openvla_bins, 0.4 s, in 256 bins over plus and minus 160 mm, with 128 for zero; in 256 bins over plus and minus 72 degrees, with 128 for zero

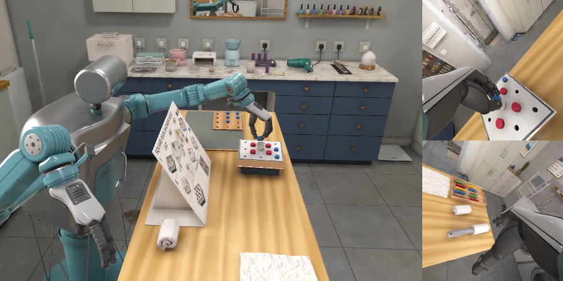R -234 208 741, -1 90 44, 71 32 -63, 96, tips 15 -12 123, 21 106 124, 4 106 125. L 187 -17 1434, -1 90 44, -98 -11 19, 10, tips 15 -34 124, 24 -58 126, 7 -59 125. Base. Camera 1588, 1 -90 -44

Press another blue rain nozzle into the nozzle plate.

128 128 128 128 128 128 255 128 128 128 128 128 128 128 128 128 132 161 112 128 131 129 0 128 128 128 128 128 128 128 128 128 128 128 128
